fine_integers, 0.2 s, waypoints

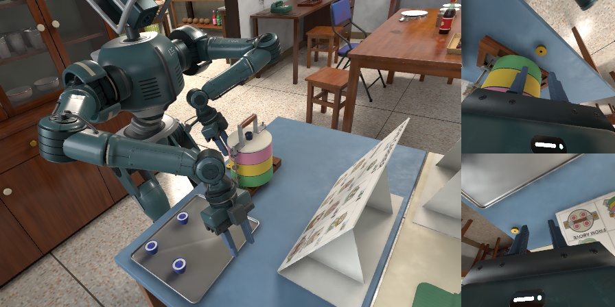R 608 -261 106, 34 -6 -94, 19 98 0, 40. L 318 52 91, 33 16 -93, -43 90 0, 41. Base. Camera 899 -582 667, -55 61 -57, 79 61 -11
60825,-26132,10553,2658,27806,-433,3974,31844,5207,9121,-6086,27009,1202,4081,0,0,0

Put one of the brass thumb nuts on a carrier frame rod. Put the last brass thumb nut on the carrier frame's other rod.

63946,-31162,7945,3119,27568,-558,3974,31833,5209,6118,-5967,26945,1170,4080,6,-1,0
